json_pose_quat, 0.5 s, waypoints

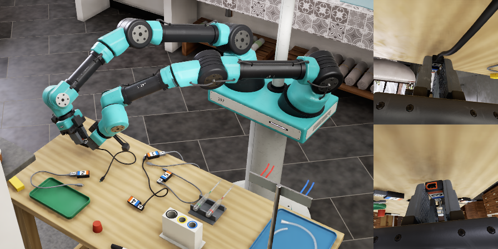R 733 -402 53, -11 48 -87, -98 -21 1, 24. L 725 -343 54, 13 -58 -81, 98 22 0, 15. Camera 1722 921 1362, -61 -50 -61, -63 77 0
{"right": {"position": [0.733, -0.402, 0.053], "rotation": [0.159, -0.751, 0.609, 0.200], "gripper": 0.024}, "left": {"position": [0.725, -0.343, 0.054], "rotation": [0.243, 0.595, 0.741, -0.193], "gripper": 0.015}}

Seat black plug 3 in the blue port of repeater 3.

{"right": {"position": [0.733, -0.398, 0.053], "rotation": [0.161, -0.751, 0.606, 0.205], "gripper": 0.000}, "left": {"position": [0.724, -0.359, 0.056], "rotation": [0.260, 0.595, 0.733, -0.204], "gripper": 0.000}}
